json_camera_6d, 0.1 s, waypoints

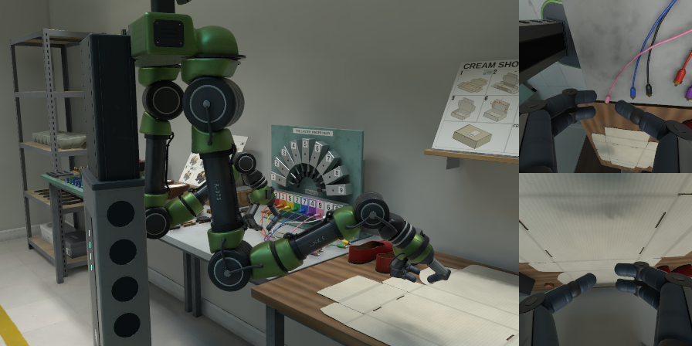R 388 252 1128, 41 73 56, -72 -12 68, 23, tips 0 -20 130, 12 20 130, -12 20 130. L 14 191 1576, 3 99 -16, 86 6 51, 23, tips 0 20 130, 12 -19 130, -12 -19 130. Base. Camera 564, -1 -99 -17
{"right": {"position": [0.388, 0.252, 1.128], "rotation": [-0.559, 0.678, -0.476, -0.723, -0.118, 0.681], "gripper": 0.023, "thumb": [0.000, -0.020, 0.130], "index": [0.012, 0.020, 0.130], "middle": [-0.012, 0.020, 0.130]}, "left": {"position": [0.014, 0.191, 1.576], "rotation": [-0.514, 0.154, 0.844, 0.857, 0.059, 0.512], "gripper": 0.023, "thumb": [0.000, 0.020, 0.130], "index": [0.012, -0.019, 0.130], "middle": [-0.012, -0.019, 0.130]}, "base": [0.000, 0.000, 0.000]}

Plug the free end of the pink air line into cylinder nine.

{"right": {"position": [0.388, 0.251, 1.129], "rotation": [-0.560, 0.678, -0.477, -0.723, -0.118, 0.681], "gripper": 0.024, "thumb": [0.000, -0.021, 0.130], "index": [0.012, 0.019, 0.131], "middle": [-0.012, 0.019, 0.130]}, "left": {"position": [0.014, 0.191, 1.578], "rotation": [-0.516, 0.152, 0.843, 0.856, 0.059, 0.514], "gripper": 0.023, "thumb": [0.000, 0.021, 0.130], "index": [0.012, -0.020, 0.130], "middle": [-0.012, -0.020, 0.130]}, "base": [0.002, -0.036, -0.019]}
